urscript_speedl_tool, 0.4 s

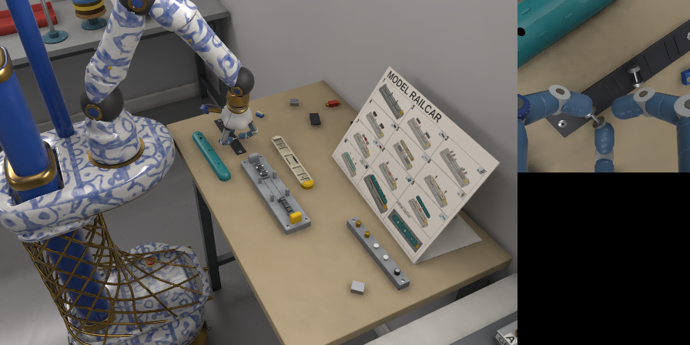R -105 922 1180, -14 94 30, 58 -17 80, 21, tips 0 -20 132, 14 8 131, -16 10 133. Base. Camera 950, -2 67 74, 100 3 0

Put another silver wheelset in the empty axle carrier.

speedl(in_tool([0.001, 0.001, -0.001, 0.00, 0.00, 0.00]), a=5)
rq_move(223)
set_thumb([0.000, 0.000, 0.000])
set_index([0.000, 0.000, 0.000])
set_middle([0.000, 0.000, 0.000])
set_base([0.000, -0.022, 0.001])
